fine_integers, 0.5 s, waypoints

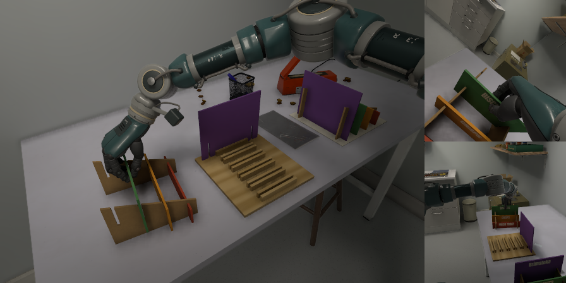R 674 -102 116, 3 3 -100, 49 87 4, 0, tips 16 39 124, 22 55 125, 4 53 125, -12 50 121, -28 51 109. Base. Camera 293 201 544, 37 -70 -61, -89 -45 -4
67415,-10206,11603,7869,30140,597,32,1555,3852,12422,2173,5471,12530,391,5296,12488,-1233,4994,12127,-2789,5102,10948,0,0,0

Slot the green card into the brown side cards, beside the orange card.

67451,-10187,8462,7881,30172,342,0,1607,5108,11973,2080,4620,12231,405,5097,12406,-1149,4696,11989,-2781,5099,10949,-3,-3,1
